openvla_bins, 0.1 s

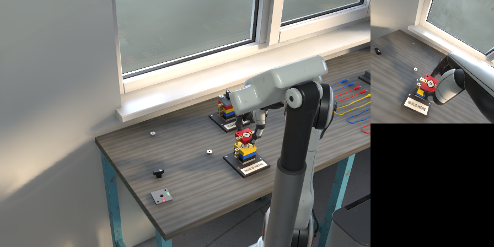R 216 34 1659, -17 84 51, -52 -52 68, 34, tips 22 27 177, 21 101 178, 9 64 89, -15 61 80, -31 60 72. Base. Camera 1128, 0 -81 -59

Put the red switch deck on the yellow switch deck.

128 129 129 128 128 128 35 128 128 128 128 128 128 128 128 128 128 128 128 128 128 128 128 128 128
